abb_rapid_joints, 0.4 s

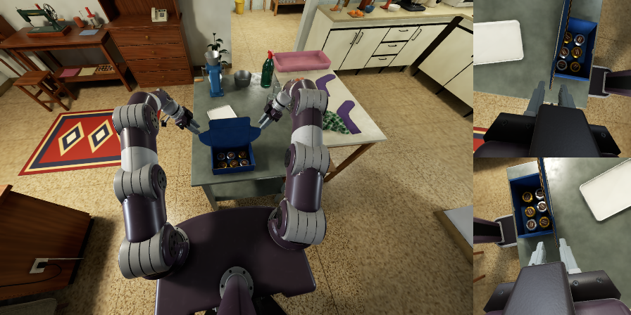R joints 18 60 -1 63 -151 -69 62, 579 -250 237, 1 47 -88, 100 -4 -1, 30. L joints 1 62 -6 65 -148 -63 70, 601 96 241, -1 -47 -88, -100 4 -1, 30. Torso joints 798. Base. Camera 13 -13 859, 52 -9 -85, -17 -99 0
T_ROB_R: MoveAbsJ [17.9,60.3,-1.0,62.8,-151.1,-69.2,61.5], vmax, fine, tool0;
T_ROB_R: g_MoveTo 30.0;
T_ROB_L: MoveAbsJ [1.4,62.2,-5.6,65.4,-148.0,-63.2,69.9], vmax, fine, tool0;
T_ROB_L: g_MoveTo 30.0;
Set_torso [797.8];
Set_base [0.0,0.0,0.0];

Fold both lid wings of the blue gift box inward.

T_ROB_R: MoveAbsJ [15.5,64.5,0.2,60.5,-149.8,-65.3,61.5], vmax, fine, tool0;
T_ROB_R: g_MoveTo 24.0;
T_ROB_L: MoveAbsJ [-0.4,64.7,-3.7,65.4,-146.6,-59.0,68.4], vmax, fine, tool0;
T_ROB_L: g_MoveTo 24.0;
